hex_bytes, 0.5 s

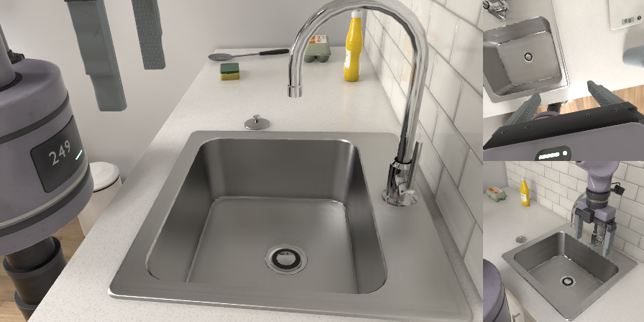R -119 129 401, 0 100 0, -14 0 -99, 110. Camera 1366, -3 51 86, 100 6 0

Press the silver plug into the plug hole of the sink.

82067588780882677914F
